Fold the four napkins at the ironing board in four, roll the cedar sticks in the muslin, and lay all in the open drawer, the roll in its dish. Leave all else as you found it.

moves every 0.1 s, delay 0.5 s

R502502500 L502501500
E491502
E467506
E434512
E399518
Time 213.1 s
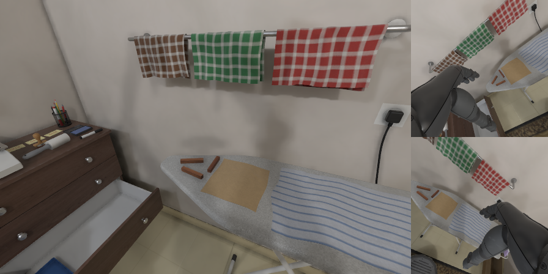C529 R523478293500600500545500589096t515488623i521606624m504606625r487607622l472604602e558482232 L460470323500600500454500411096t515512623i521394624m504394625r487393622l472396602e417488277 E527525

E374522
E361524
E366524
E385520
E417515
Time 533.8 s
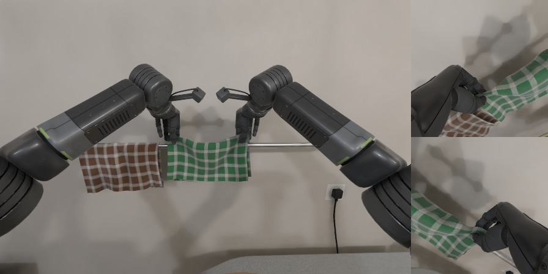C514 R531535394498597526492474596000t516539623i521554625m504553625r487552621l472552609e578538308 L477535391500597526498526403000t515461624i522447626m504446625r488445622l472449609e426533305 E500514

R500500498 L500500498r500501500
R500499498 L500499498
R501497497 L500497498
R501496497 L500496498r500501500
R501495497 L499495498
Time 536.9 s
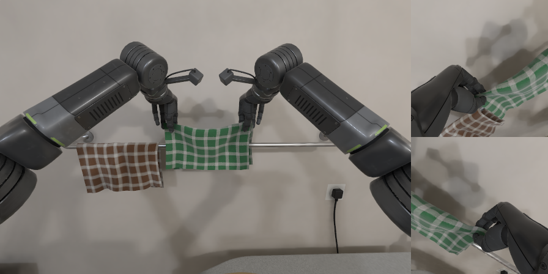C514 R532524388498595530493470595000t516539623i521554625m504553625r487552621l472552609e579533305 L476524386501596529497529404000t515461624i522447626m504446625r488447621l472449609e426528303 E500514

R500506465502500500500 L500506467502500500500
R501508468 L500507469502500500500
R500510471 L500510472r500499501
R500514474498500500500 L500513474498500500500e490500494
R499520475 L499519475497500500500e489502494
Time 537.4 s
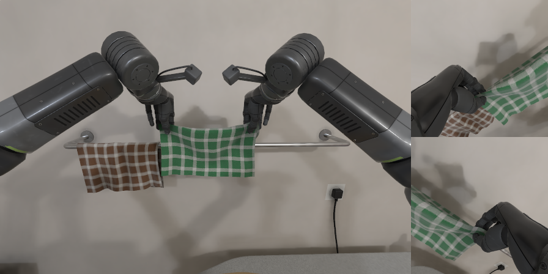C514 R532523373497594535494465593000t516539623i521554625m504553625r487552621l472552609e590535302 L476523372501594534497534406000t515461624i522447626m504446625r488446621l472449609e415528299 E500514

R499524476497500500500e511506495 L499524475497500500500r500501500e488505495
R498528476 L499529476
R499530478497500500500 L499531478498500500500
R498533481 L498532481497500500500
R498533484497499500500 L498533483497500500500r500501500
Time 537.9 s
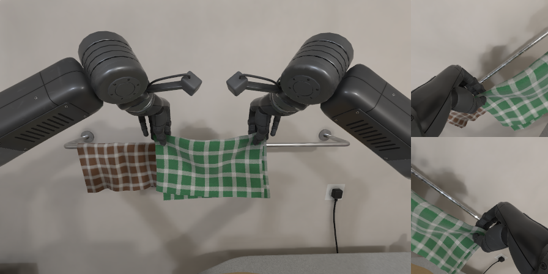C514 R532527358497593537494463593000t516539623i521554625m504553625r487552621l472552609e597538300 L476527358501593536497537407000t515461624i522447626m504446625r488445622l472449609e408529296 E500514

R499532488497500499500 L499532487497500500500
R499531491496500499500 L499531491496500500500
R498531493496500500500 L499531493495500500500
R498530494495500500500 L499530494495500500500r500501500e495509500
R499530494495500500500 L499531495495500501500e495508500
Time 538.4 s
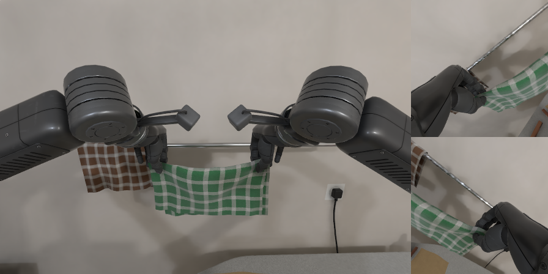C514 R532541348497594534494466594000t516539623i521554625m504553625r487552621l472552609e603544298 L476540347501594533497533406000t515461624i522447626m504446625r488446622l472449609e402534295 E500514

R499531494495500499500 L498531496495500501500
R499532495495501499500 L499532496495500500500
R498533496495501499500e503510500 L499532496495500500500r500501500
R498533497495500500500 L499533496495500500500
R499533497495500500500 L498533497495500500500
